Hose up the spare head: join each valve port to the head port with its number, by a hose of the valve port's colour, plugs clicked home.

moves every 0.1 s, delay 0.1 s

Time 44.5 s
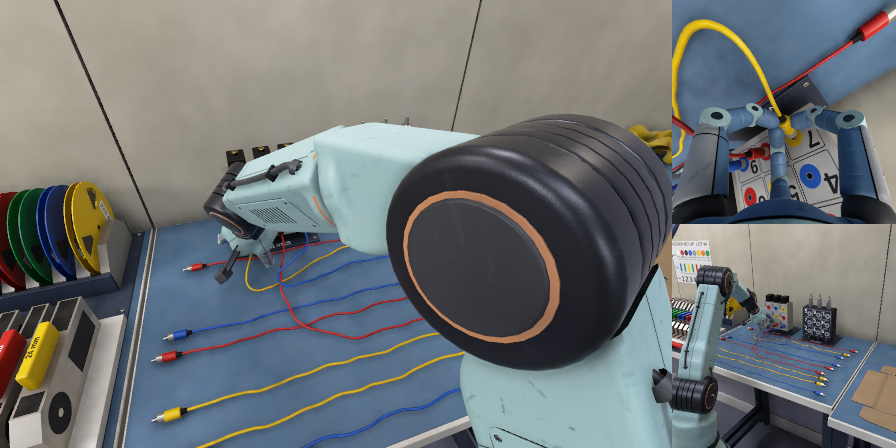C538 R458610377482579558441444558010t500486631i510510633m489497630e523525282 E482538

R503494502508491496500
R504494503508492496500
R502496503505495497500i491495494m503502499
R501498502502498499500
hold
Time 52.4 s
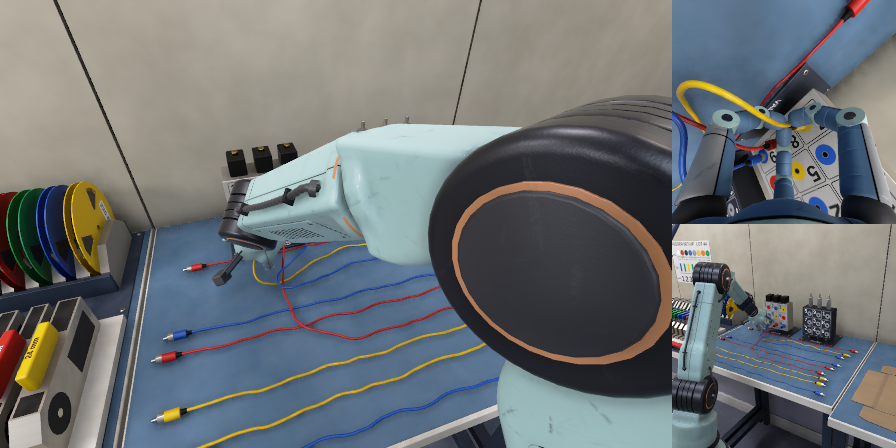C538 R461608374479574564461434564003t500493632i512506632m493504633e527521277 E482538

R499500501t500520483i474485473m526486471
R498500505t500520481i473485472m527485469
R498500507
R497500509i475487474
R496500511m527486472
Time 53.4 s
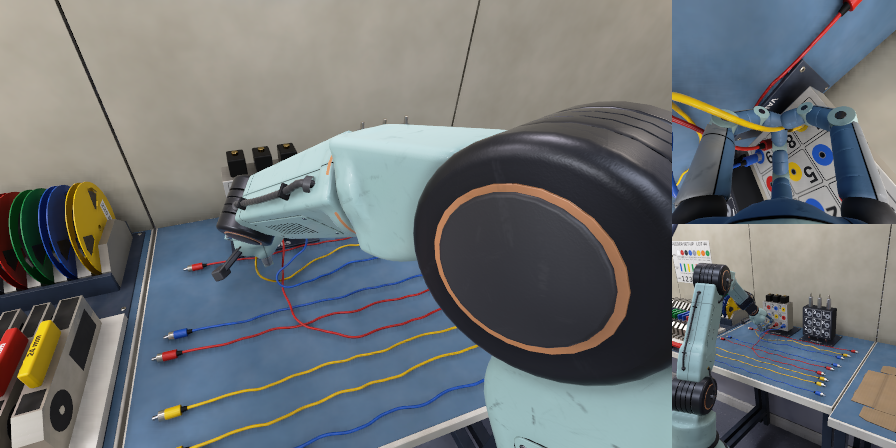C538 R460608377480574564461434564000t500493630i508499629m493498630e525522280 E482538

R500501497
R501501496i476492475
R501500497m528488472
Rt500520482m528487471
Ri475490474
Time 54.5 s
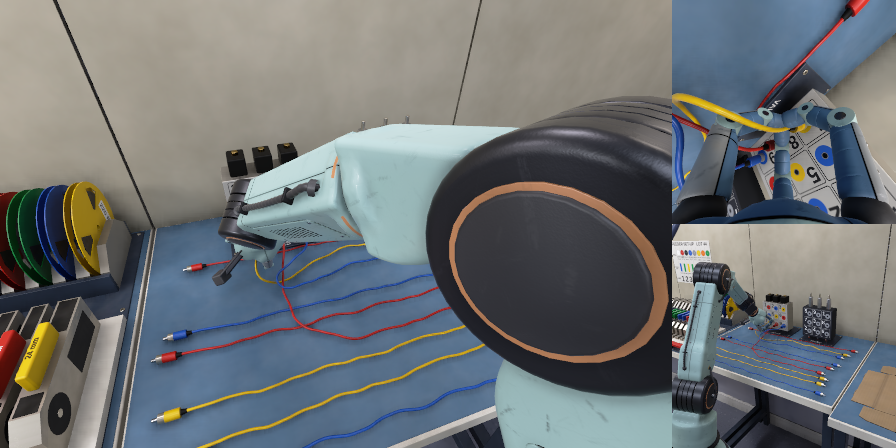C538 R461609374479574564461434564000t500496632i509500631m493501632e527522277 E482538

Rt500484502i512511503
Rt500491501i510509503m491507502
Ri504504501m496503501
Ri500501500
hold
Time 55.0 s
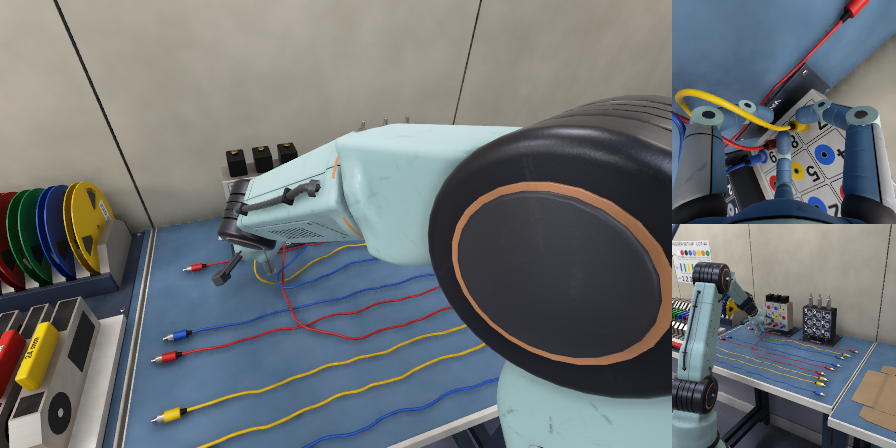C538 R461608374479574564461434564028t500479633i520512633m482511633e527521277 E482538

Ri499499500
R501499499i499499500
R501498497499501500500
R503493491497500499500
R505487482495499498500
R502486474493493495500
R496492470493483492500
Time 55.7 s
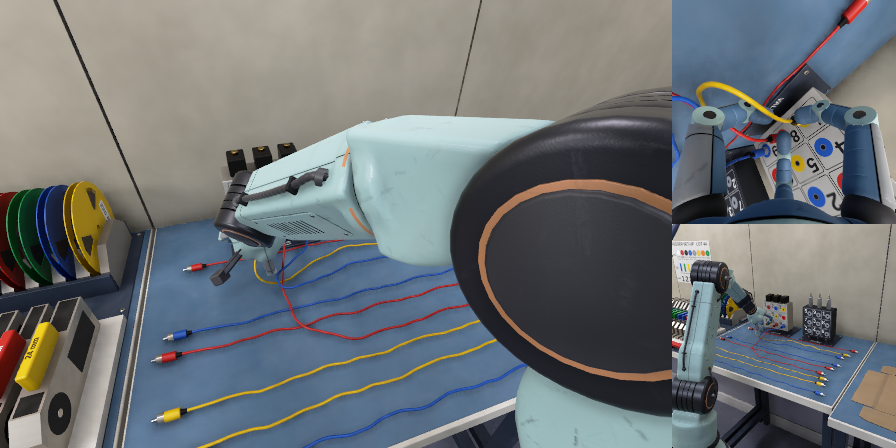C538 R463604368480578560458438567027t500479633i518511632m481511633e530518273 E482538

R491497470493477490500
R488501472494474490500
R486503474495472490500
R486504475495472490500
R486504475495472490500
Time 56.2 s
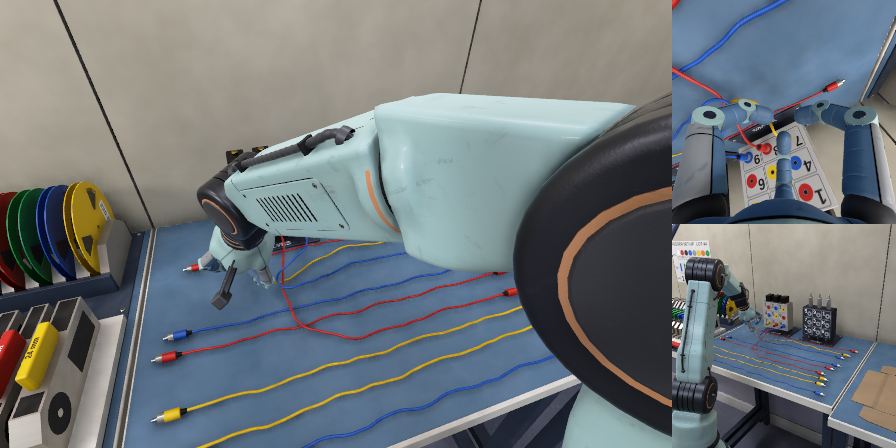C538 R457604352473588540422456544027t500479633i518511632m481511633e532517270 E482538

R486504475495473490500
R486504475495473490500
R486504475496472490500
R486504475496472490500
R485503475495472490500
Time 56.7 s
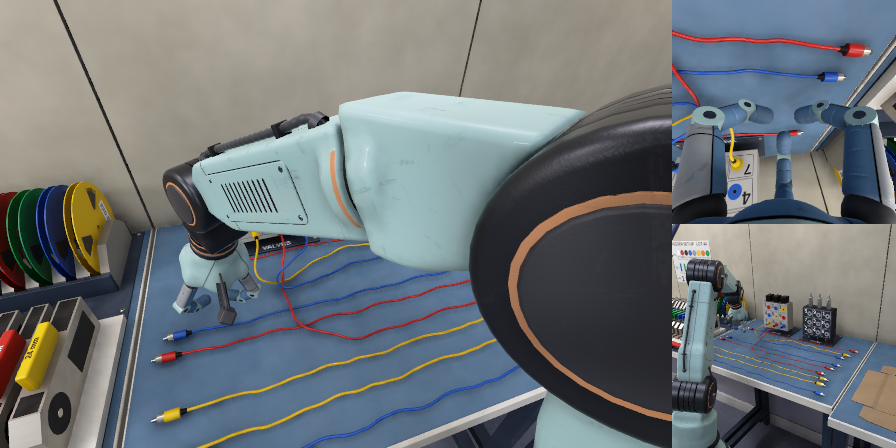C538 R449606337476595519403476500027t500479633i518511632m481511633e527519272 E482538

R485504475495473490500
R485504475496473490500
R486507475496474490500
R487512476495475490500
R490517483496481493500
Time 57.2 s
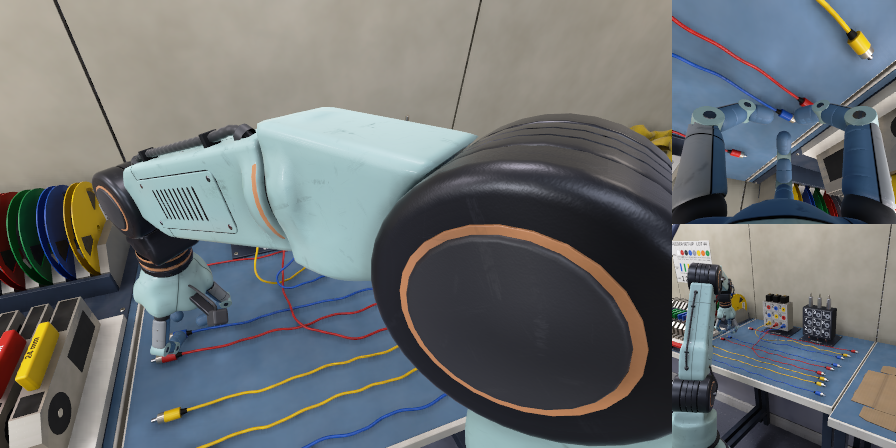C538 R442609324488599503410491457027t500479633i518511632m481511633e519523275 E482538

R495519492498491497500
R499515498
hold
hold
R501500501
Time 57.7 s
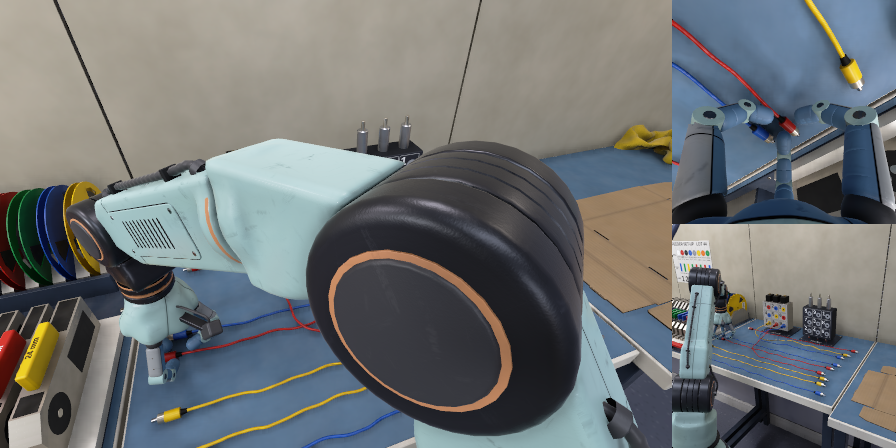C538 R439616319495600498419495442027t500479633i518511632m481511633e513527277 E482538

hold
R500500500
hold
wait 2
R493503503
R487506506
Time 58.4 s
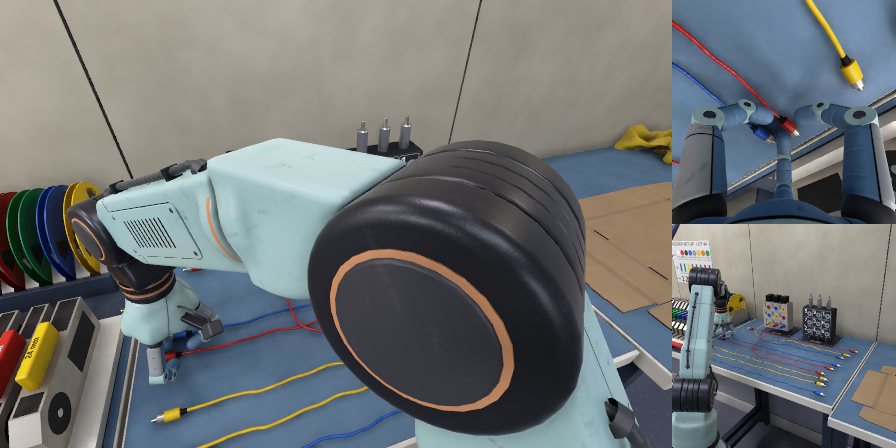C538 R439616320495600498419495442027t500479633i518511632m481511633e512527277 E482538

R488509505500499500500
R493510503
R497509501
R499507500
R500504500
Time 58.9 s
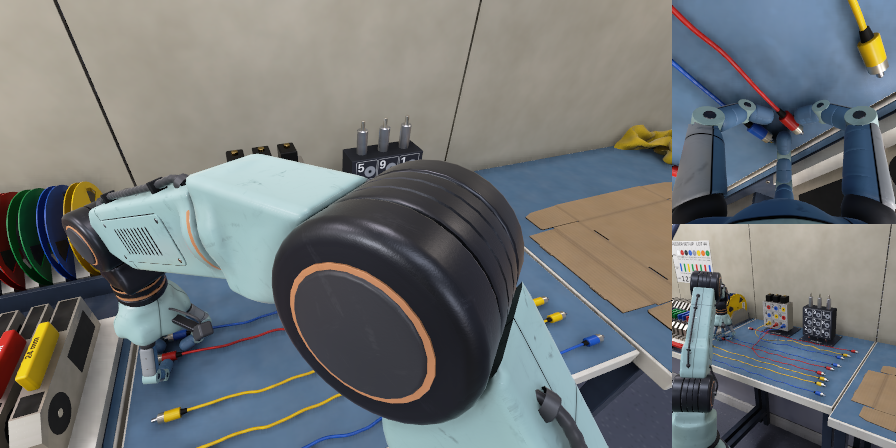C538 R435621321495600498419495441027t500479633i518511632m481511633e508531279 E482538

hold
hold
Rt500503501i496498500m504498500
R499503500500500500500
Ri496498500m504497500
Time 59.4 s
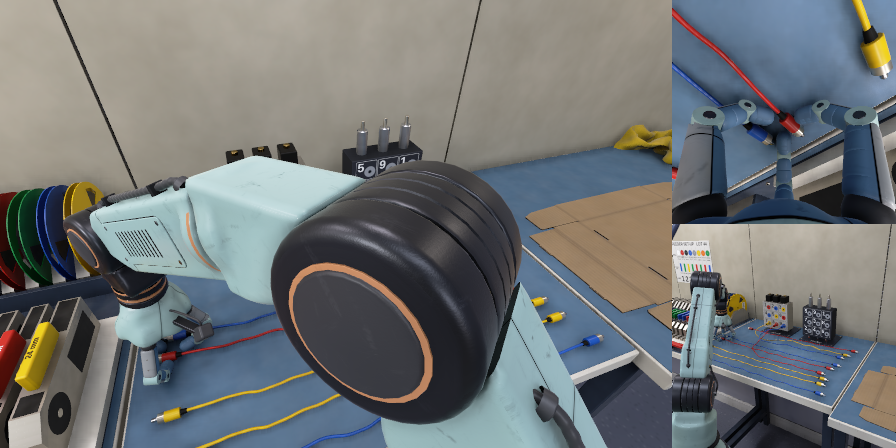C538 R435621322495600498419495441026t500479632i518510632m482510633e508531279 E482538

Rt500503501i496498500m504497500
Rt500503501i498499500m504497500
Rt500503501i501500500m500501500
Rt500502498i494497496m506497496
Rt500510493i483490487m517491487
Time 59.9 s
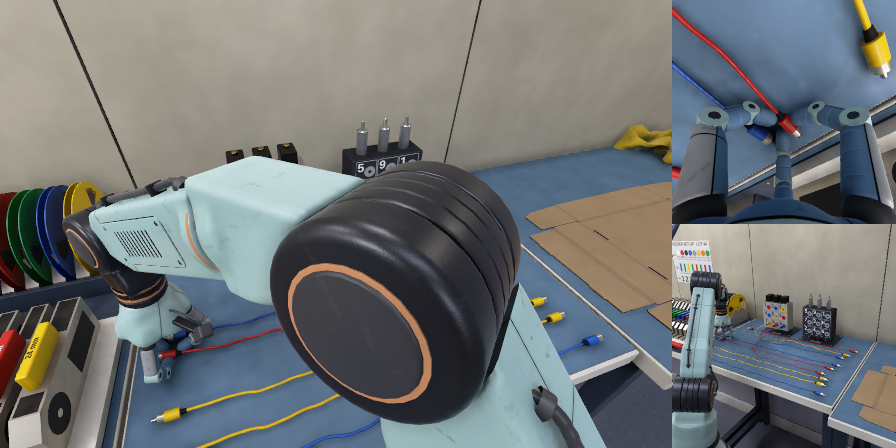C538 R435621322495600499419495441018t500483632i515508633m486507633e508531279 E482538

Rt500517487i474485476m525486476
Rt500519486i473485473m526486473
Ri473485474m524490478
R500500500t500516490i474482476m523494481
Ri476481476
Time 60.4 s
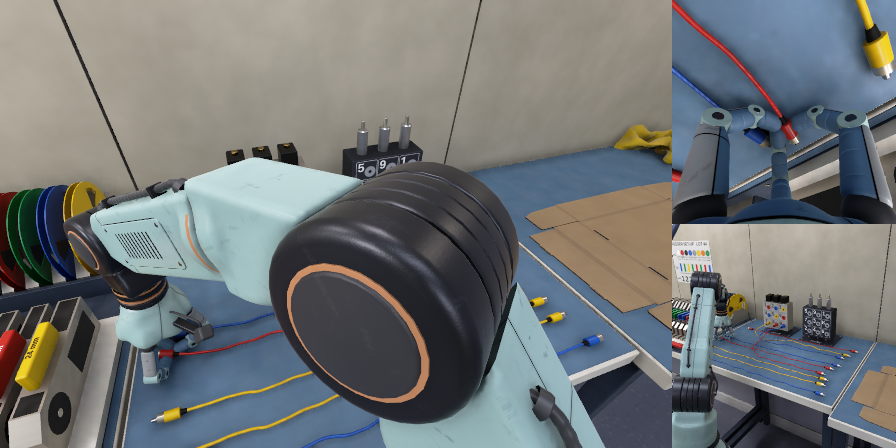C538 R435622321495600498419495441008t500489627i510511630m491497627e508531279 E482538

Rt500513493i480482481m520496485
Rt500510495i484484485m517499489
R500499500t500508495i486485486m516500490
R500489500t500507495i487486488m514501491
R501478502501502500500t500504498i491488492m510503496
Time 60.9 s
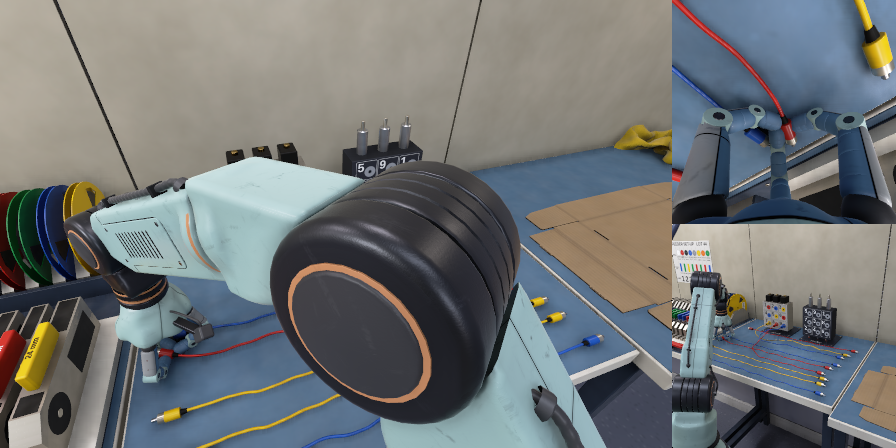C538 R435622321495600498419495441008t500489629i508512631m491497628e508531279 E482538

R509472508501508502500t500502499i493489494m508504498
R517472516502515504500t500502499i495490494m507505498
R525473523503521505500t500502499i495491495m506505499
R528476527503524506500t500502499i494492494
R528477528503525507500m505504499
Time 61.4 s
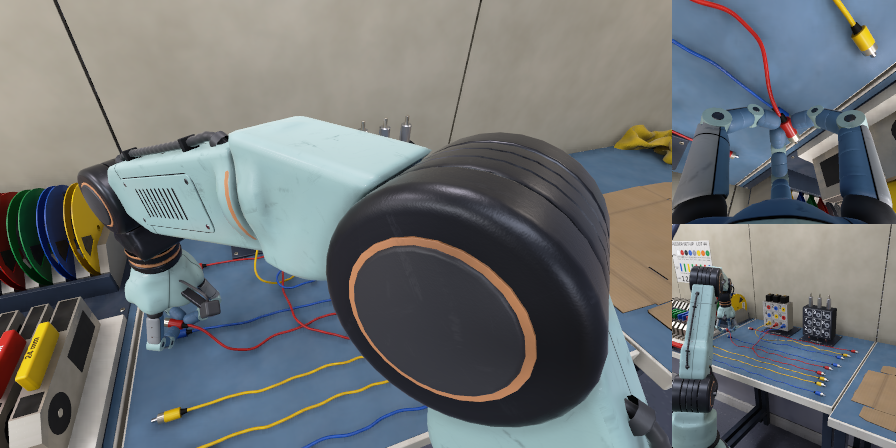C538 R441608328490599503409492459009t500487630i511511633m490498629e517525277 E482538

R528479528504526507500i492493493m505504498
R529481528504526506500i491493493m506503498
R529484528504526506500t500504499i491491494m507503498
R529487528504526506500t500503499i492491494
R528491527504525506500
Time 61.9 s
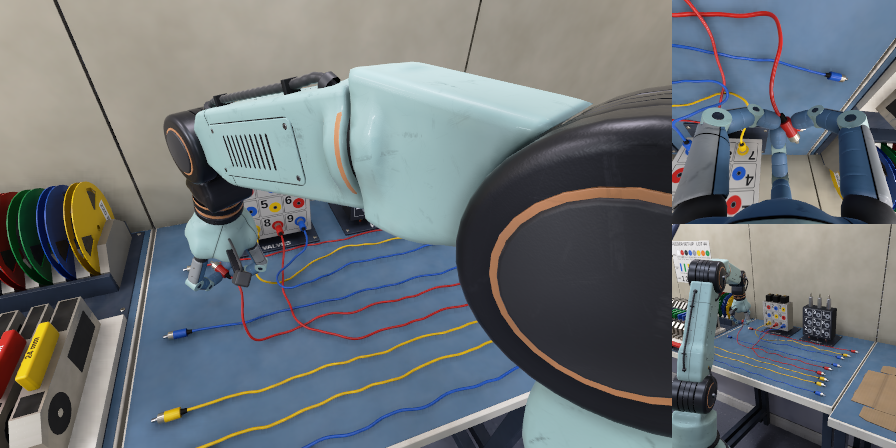C538 R457597344481597517402480506009t500488630i511511633m490498629e529519273 E482538

R528494527504525507500t500503499
R529496528504526507500
R528499528503525506500
R527501528503525506500i491491494
R527503529504525506500
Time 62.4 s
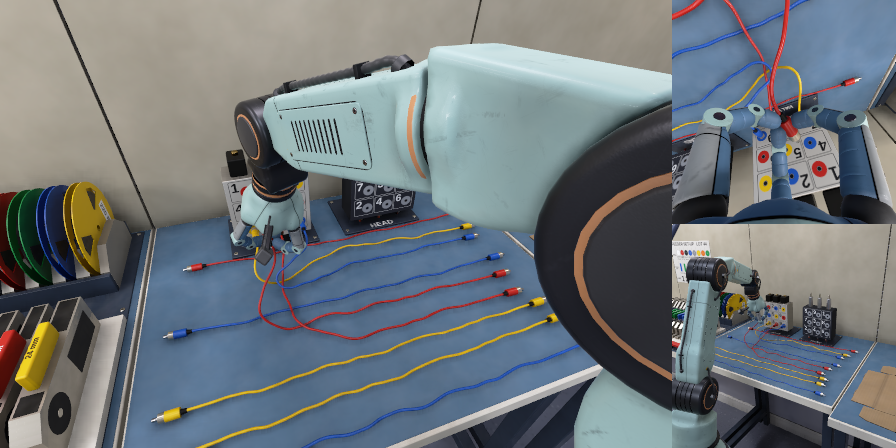C538 R473593360481593532420466549009t500488631i511511633m490498630e535517271 E482538

R524505530504524506500
R514510529503517504500
R504513526502509502500
R498512520
R497509513500501500500
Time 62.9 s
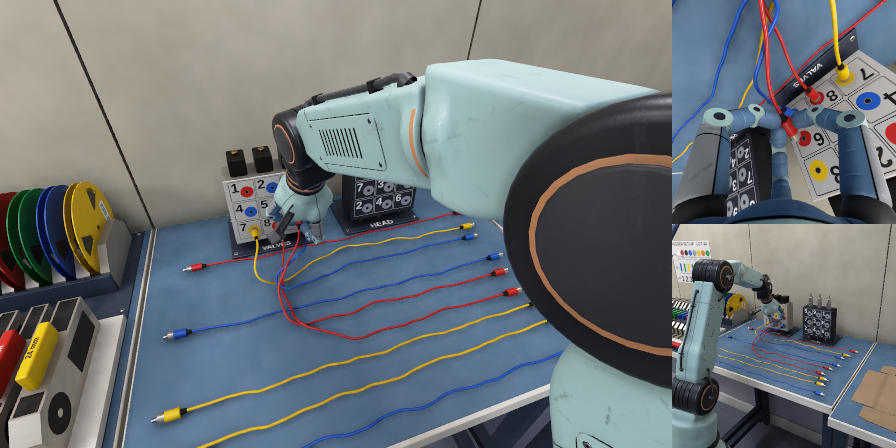C538 R483597376486589543445457572009t500488631i511511634m490498630e534519276 E482538

R498505507
R499503503
hold
hold
R500500500
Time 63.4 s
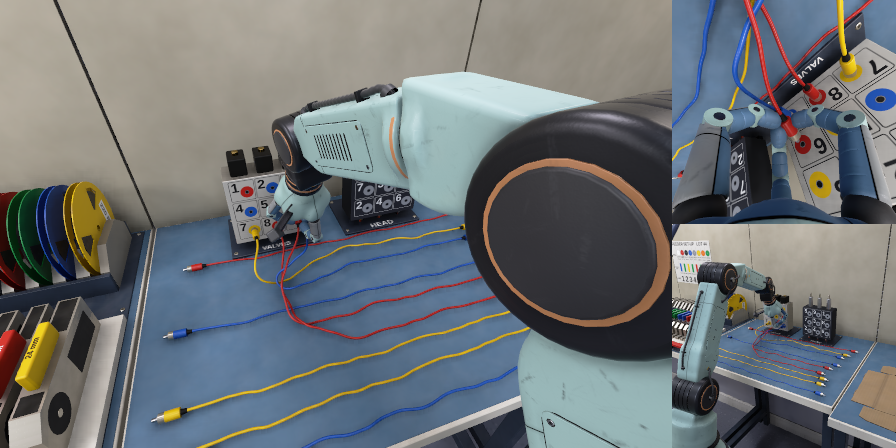C538 R482600380486589543446457572009t500488631i511511634m490498630e532521280 E482538

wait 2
R498499505501503502500
R497499509501506503500
R498500509500505503500
R499500507
R499500505
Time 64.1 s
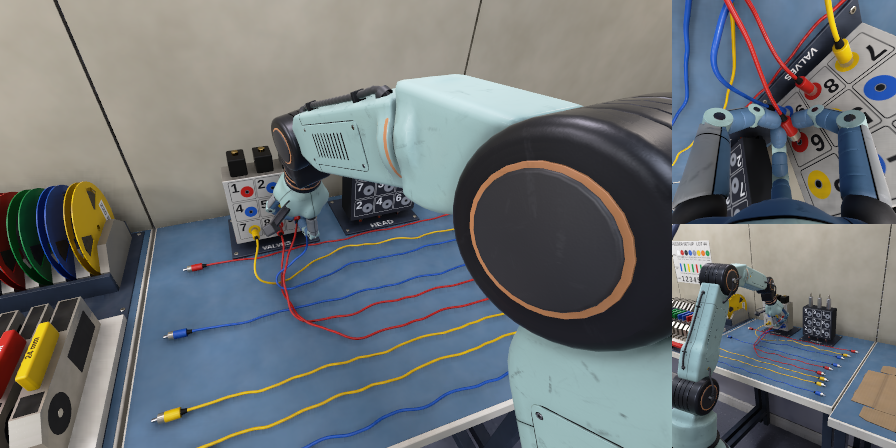C538 R481600383486588544452455575009t500488631i512511634m490498630e532522281 E482538

R499500504501499500500
R499498503502498499500
R500496502504497499500
R501496502505496499500
R502495501506495498500
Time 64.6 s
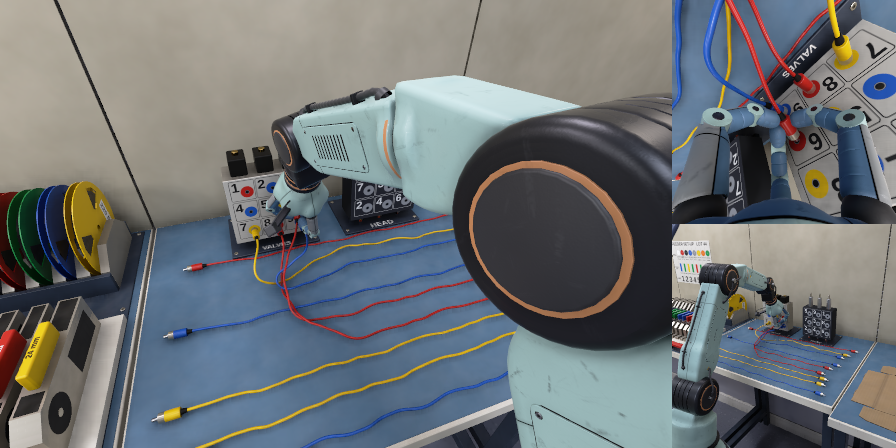C538 R481600384485587548449452571010t500487632i512509634m490497630e532522281 E482538

R502495501507495498500
R502495502507494498500
R502495502507494498500
R502494502508494498500
R502494501508493497500
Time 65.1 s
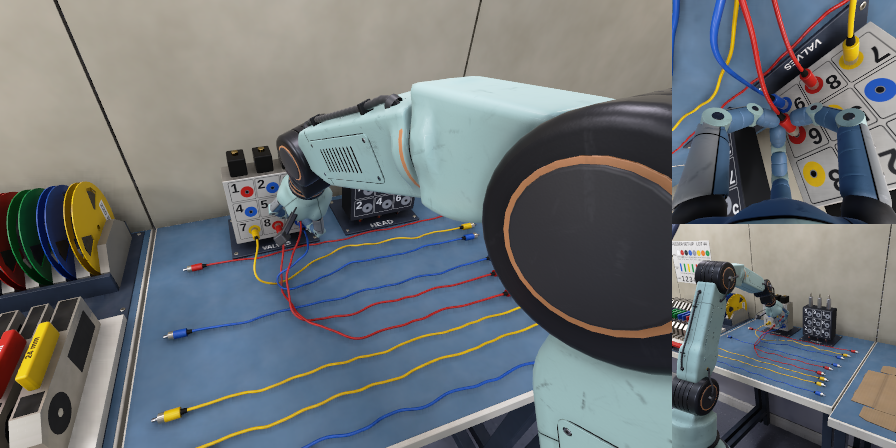C538 R483598384483581556441446561010t500486632i513508635m490498631e534520278 E482538

R502495501508492497500
R501495502509492498500
R501496502508493498500
R500497502505496498500
hold
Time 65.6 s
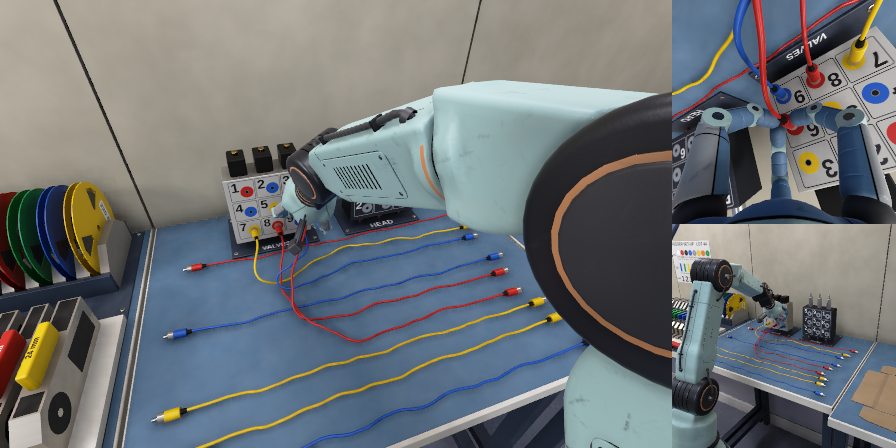C538 R484596385480574564431442544010t500487631i513508635m490498631e536517274 E482538

hold
R500498502t500507497i486491490m510502495
R501498503t500513492i478487480m519497486
R502499504t500520485i470482468m526493475
R502499504t500520484i469482465m526493473
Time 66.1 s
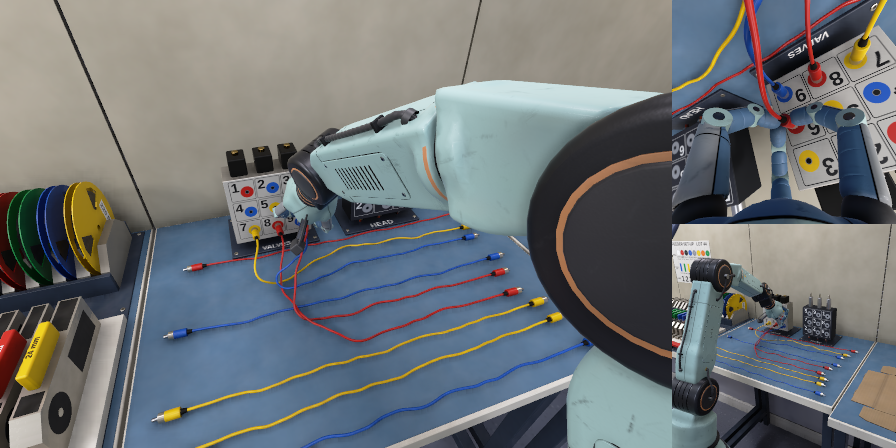C538 R484596385480574565431442544009t500488631i514509635m492497630e536517274 E482538

Rt500519486m524494476
hold
hold
R501499504499500500500
R501499504498500500500
R500499507499501500500
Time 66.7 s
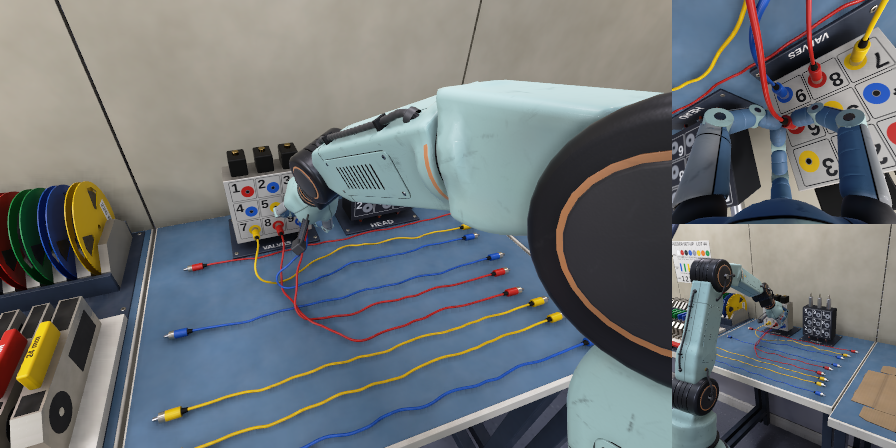C538 R484596385479574563430443544008t500489630i513510634m493497630e536518274 E482538

R499499510
R498498513i470480467m524494475
R498499514
R498499515
R498500513
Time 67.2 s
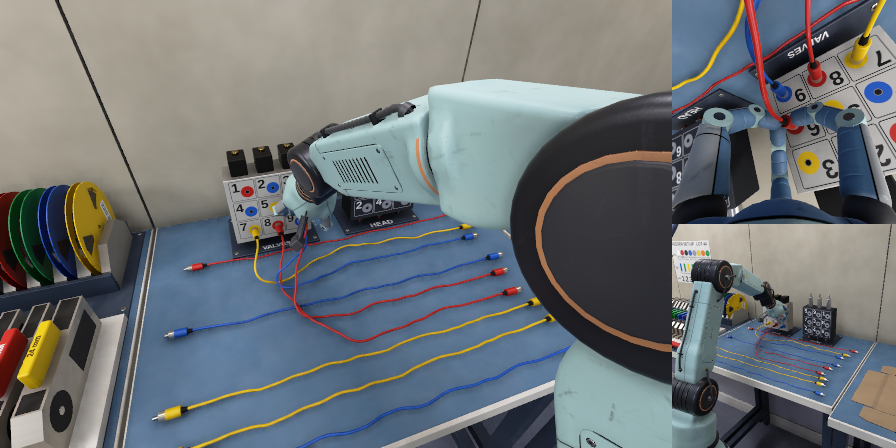C538 R483596387480575563430444544008t500489629i514509634m493496629e535519277 E482538

R499500513
R499500512
R501500507
R502500503
R503500501
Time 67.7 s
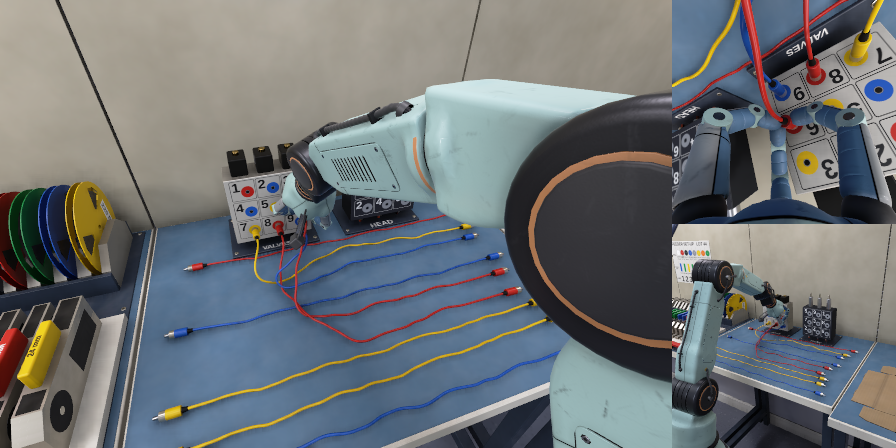C538 R484596387480575563430444544008t500489629i514508634m493496629e535518276 E482538

R503500501
R503500501
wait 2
Rt500509494i482488486m514496489
R502499501t500499500i499500500m501500500
Rt500498500i501501500m498501500
Rt500496500i503501500m497502500
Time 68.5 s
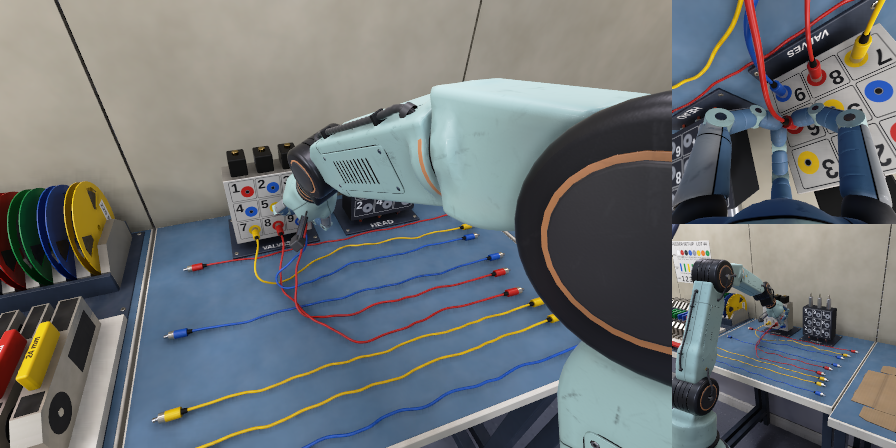C538 R484596386480575563430444545008t500489630i513511635m492497630e536518275 E482538

Rt500491500i506502498m490508501
Rt500493502i505501497m490509502
R501500500t500494502i504500497m492509502
Ri500499498m494507502
Ri499498500m496507502
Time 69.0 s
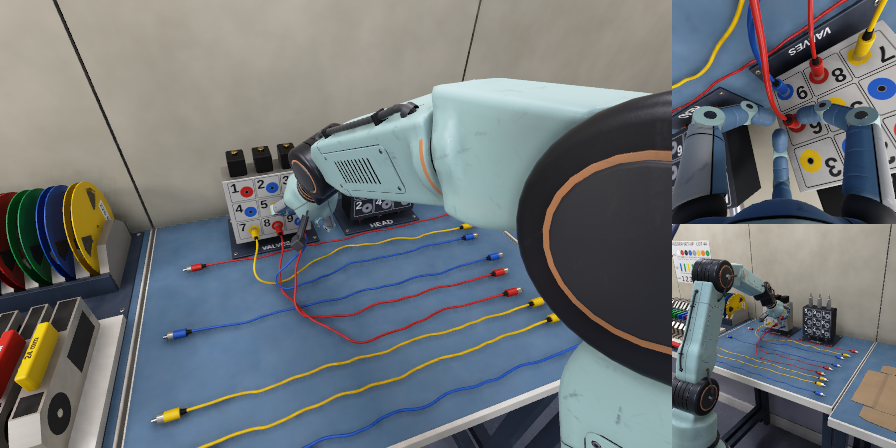C538 R484596386480575563431443545025t500480632i520513633m483505631e536518275 E482538

Rm497507502
Ri499499500
Rm500507502
R499499500i499499500
R500497498499499499500m501507502
R501493492497499499500i498499499m501508501
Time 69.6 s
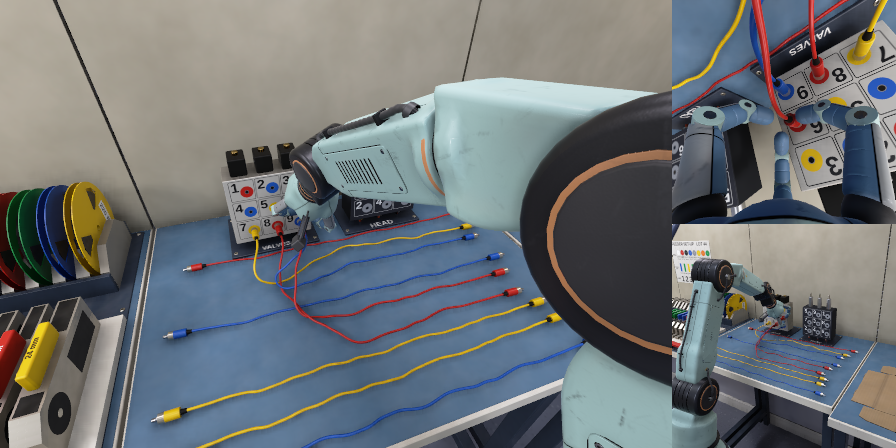C538 R485596386480575563431443545028t500479632i520511633m479509633e536518274 E482538

R503487484495499498500m502507501
R500486473493495496500
R494490462493489494500i501500500m501498499
R486496455493483492500i501500500m501495499
R480501452492478490500
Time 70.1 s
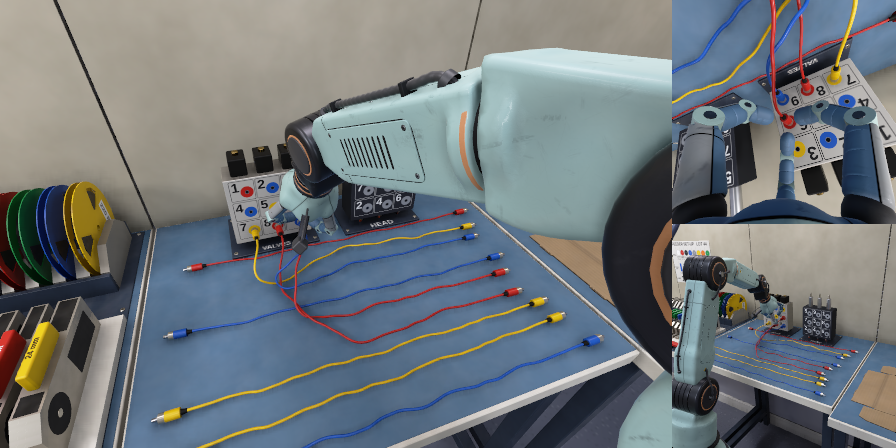C538 R484590371479582553422453542028t500479632i518510632m481515633e539515267 E482538

R477505452492476490500
R476506452493475491500
R476508451493475491500m500499500
R476509451493476490500
R476511452493476490500
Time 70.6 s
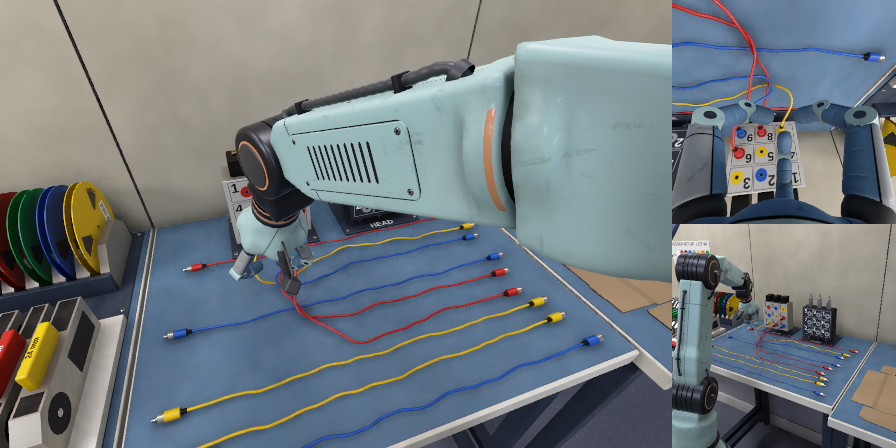C538 R471593344476592532404473506027t500479632i519511632m482511633e541513262 E482538

R476513453493476491500
R476515453492476491500
R477517453493476491500
R476518453493476491500
R477518454493477491500
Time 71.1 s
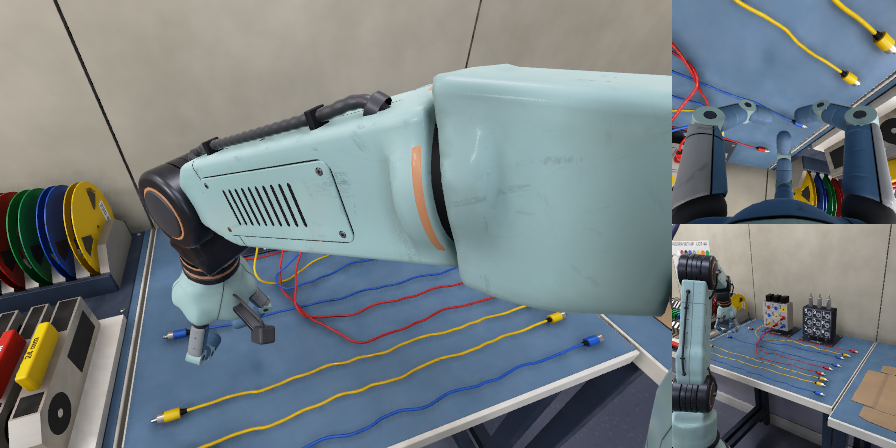C538 R458601317484598511407489465027t500479632i519511632m482511633e537513263 E482538

R478521458494479492500
R482524465495482493500
R488524477496488495500
R495522489
R499515498
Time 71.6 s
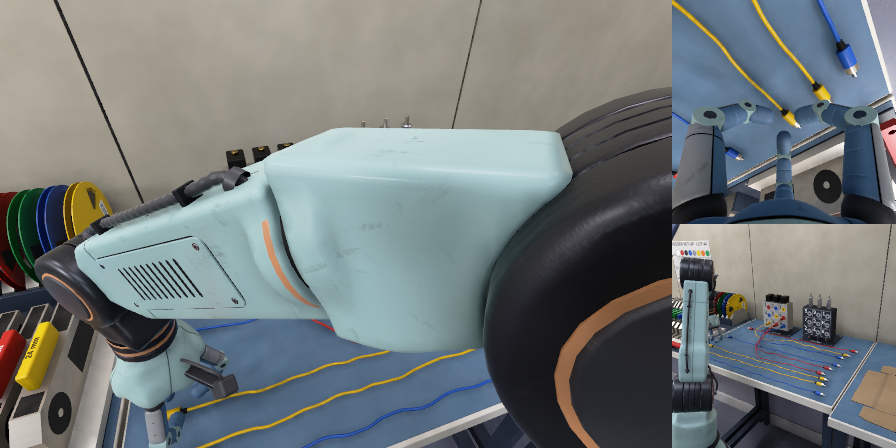C538 R449614299496600499421496438027t500479632i519511632m482511633e526517266 E482538

hold
R500501500
hold
R500500500
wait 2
R493503503
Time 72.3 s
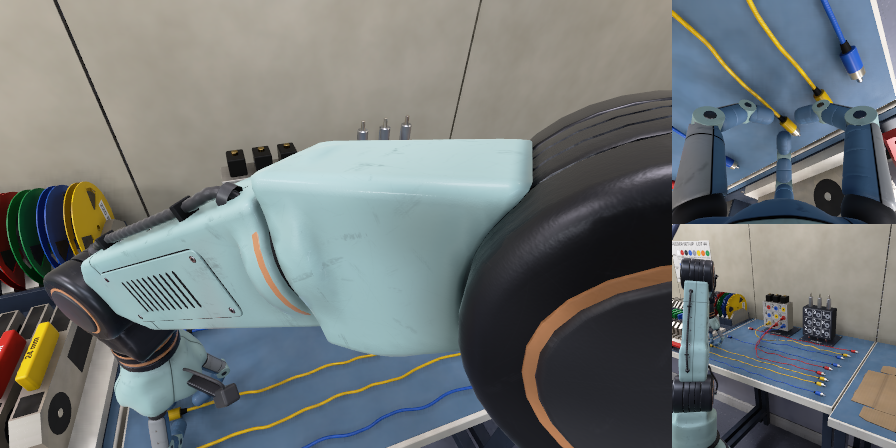C538 R449616299495600499421495439027t500479632i519511632m482511633e524518267 E482538

R487506505
R488509504
R494509502
R498508501
R499507501500501500500
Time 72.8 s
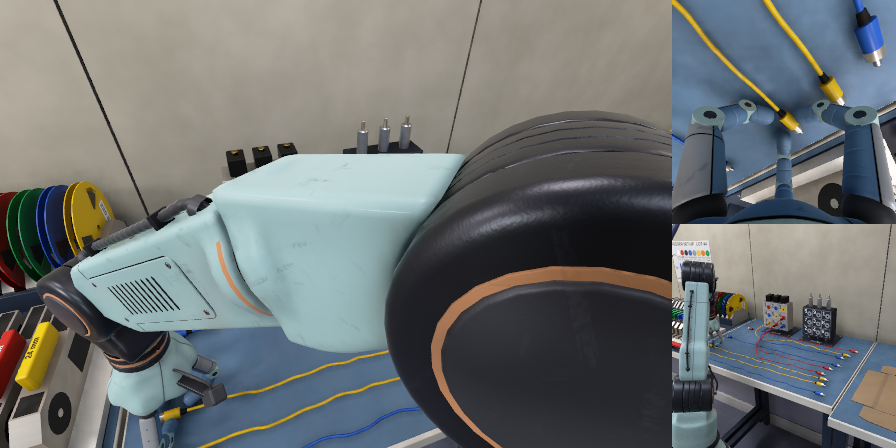C538 R444620300495600499421495439027t500479632i519511632m482511633e520520269 E482538

R500505500
Rt500499501
hold
Rt500499502i500500501
Rt500503501i496498500m504497500
hold
Rt500504501i496498500m504497500
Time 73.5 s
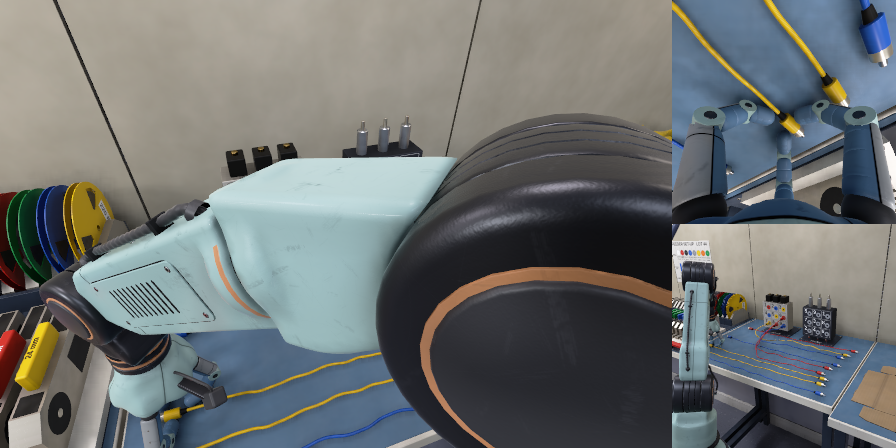C538 R444621300495600499421496439024t500480632i517510632m483510633e519521269 E482538

Ri496498500m504498500
Rt500503501i498499500m504498500
Rt500499500i499500499m501500499
Rt500508495i488493491m512493491
Rt500516489i478487481m522488480
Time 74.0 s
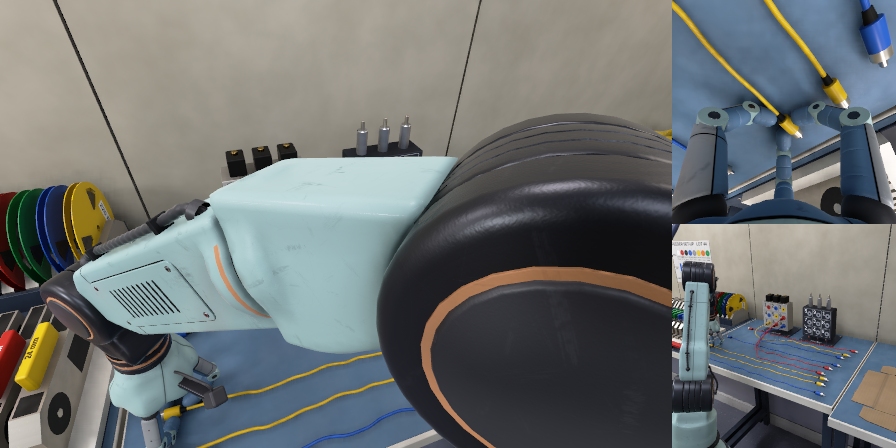C538 R444621300495600499421496439018t500482632i515509632m486507633e519521269 E482538

Rt500521485i472484473m527485472
Rt500518487m525489476
Rt500516489m523493479
Ri476481476m524494480
Rt500513492i480482481m521496485
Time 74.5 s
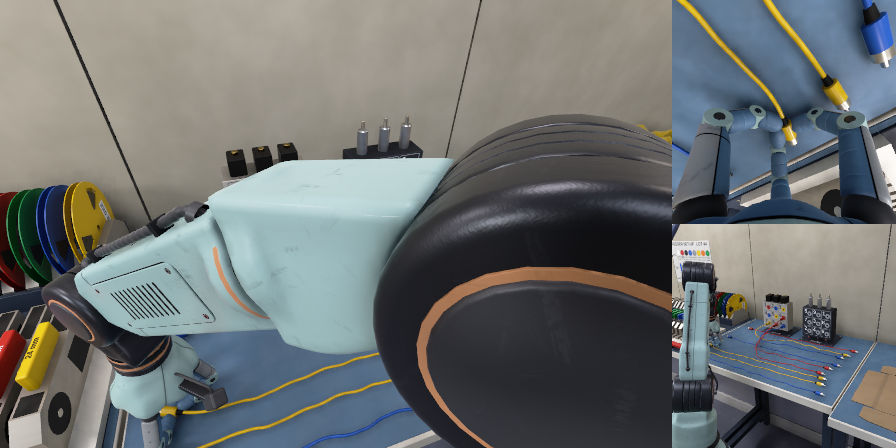C538 R444622300495600499421495439007t500490628i508512630m491497627e519521269 E482538

R500498500t500509495i484484486m517498489
R500489501t500506497i488486490m513501493
R501478503500501501500t500504498i491488492m510503496
R505472512501508503500t500503499i493489493m508504497
R510471522502516504500t500502499i493491493m507504498
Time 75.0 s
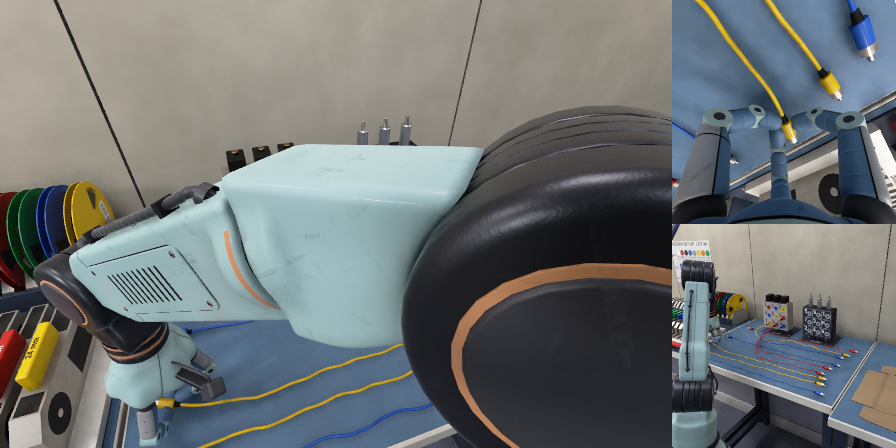C538 R445615302494600499419495441008t500489630i509511632m490497629e521520269 E482538

R514473531503522505500t500502499i494492494m506505498
R516476536503525506500t500501499
R517478538503526507500m506504498
R518479538504526507500t500502499i492492493
R517482538504526507500i491492493m506503498
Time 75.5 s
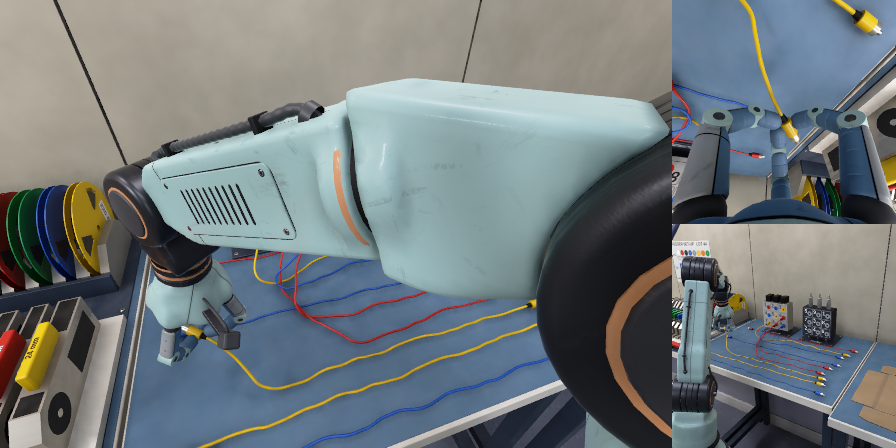C538 R453601320484598509403486481009t500488630i511511633m490498629e531516267 E482538

R516485538504526506500
R516488538504526506500t500503499i492491494m508503498
R517491537504526507500
R517494537504526507500
R517496538504526506500
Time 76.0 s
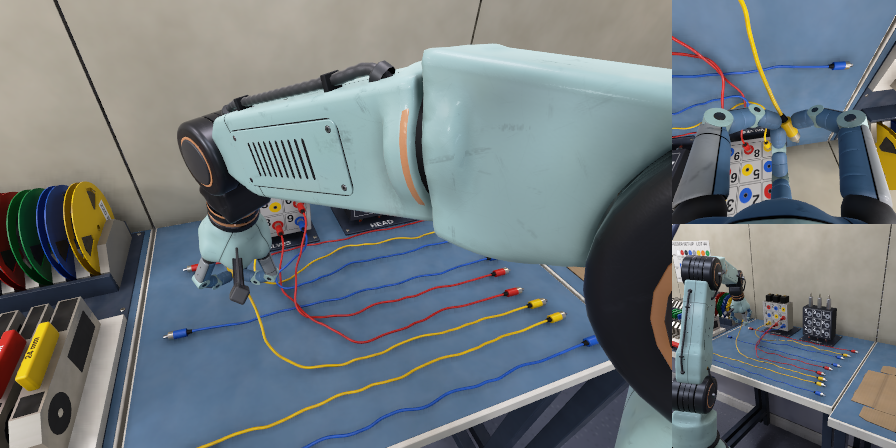C538 R462594342479595525408473528009t500488631i511511633m490498630e535515266 E482538

R516499539504527506500
R516501538504526507500
R515504538504525507500
R513505538504523506500
R506509534503516504500
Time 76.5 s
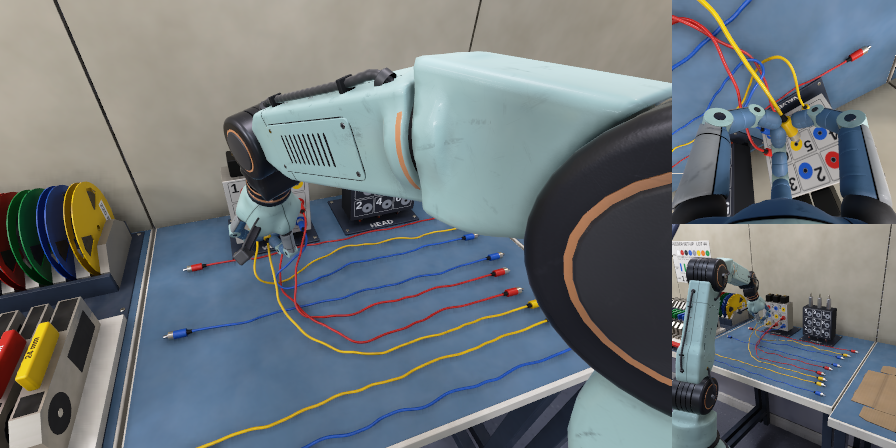C538 R471594364483590540436459566009t500488631i512511633m491498630e534517271 E482538

R500513528501509502500
R497513521
R496510514501501500500
R497505507
R499502503
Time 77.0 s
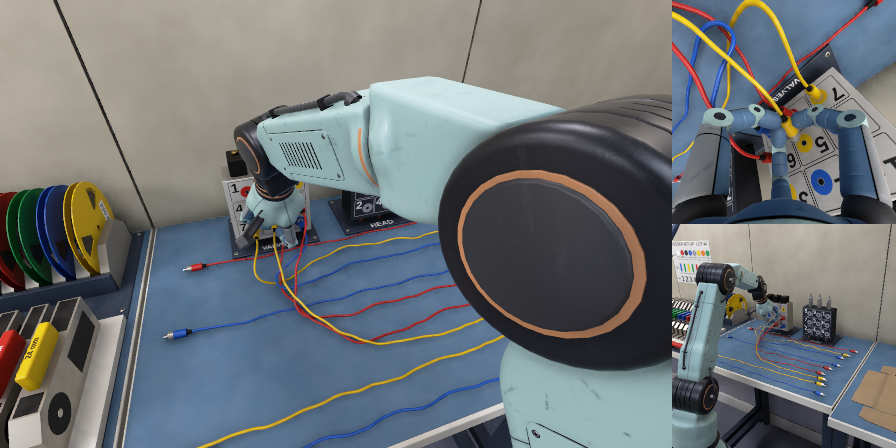C538 R471600376486589543446457572009t500488631i512510633m491498630e529522280 E482538

R500501501
hold
hold
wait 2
R498499505500504502500
R496499510501506504500
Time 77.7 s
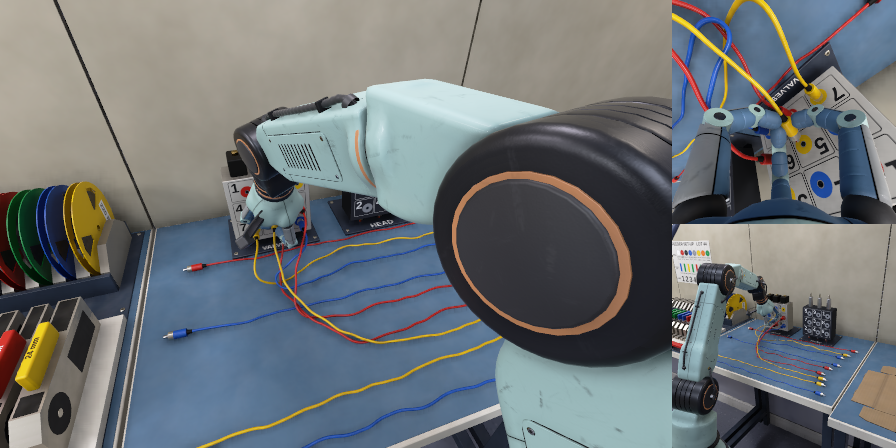C538 R471600377486589543447456573009t500488631i512510633m491498630e528522280 E482538

R496500510501504502500
R498499508
R500498504502499500500
R501496502504496499500
R502495501506494498500
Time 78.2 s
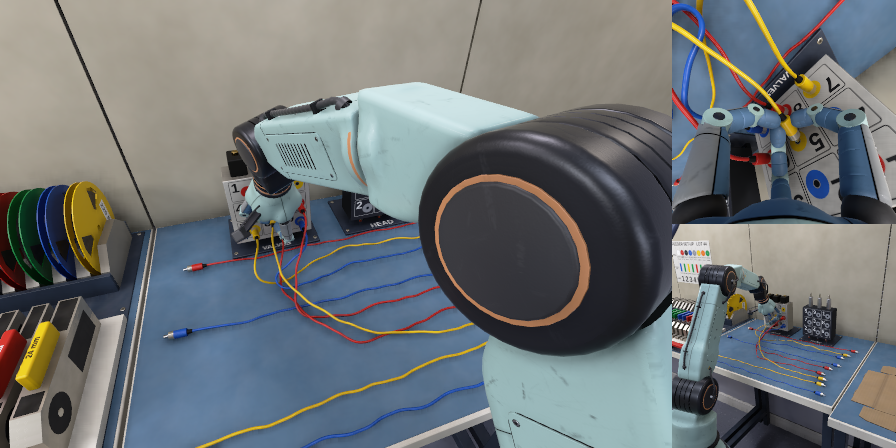C538 R470600380485587547450453572009t500487631i512509633m491497630e528524282 E482538

R502495501508494498500
R502495501508493498500
R503495501508492497500
R503494502509492497500
R502494502510492497500
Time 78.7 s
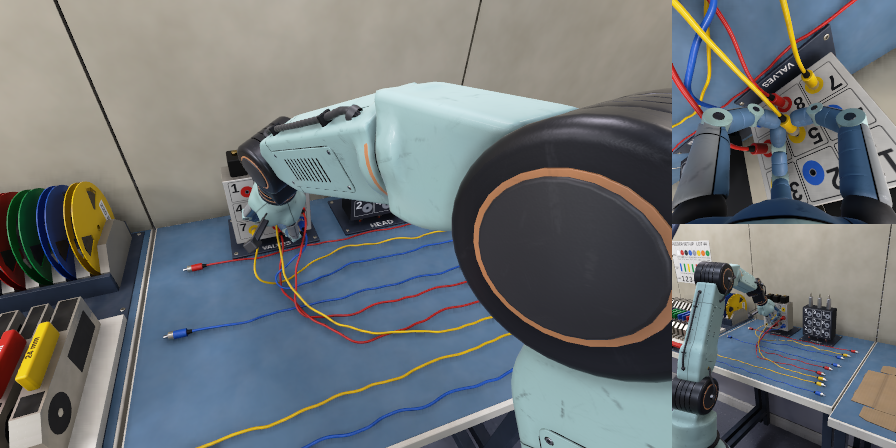C538 R471598380483580557438446557009t500487631i513508634m491498630e531520277 E482538

R502494502511491497500
R502496501510491497500
R501497501506495498500
hold
hold
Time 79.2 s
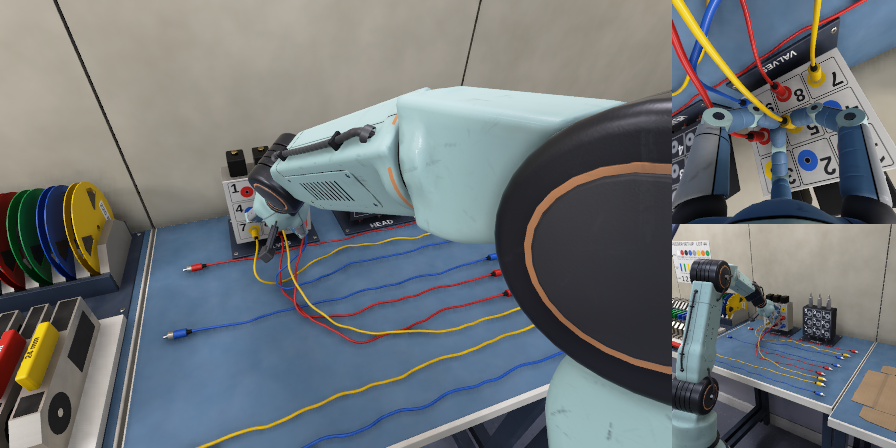C538 R472596381479573565430442543010t500487631i513509634m490498631e533518274 E482538

hold
R500500502t500509495i483489487m514500491
R501500503t500516489i475484476m522495481
R501500503t500520484i470482467m526492473
R502500504t500519486m525493475
hold
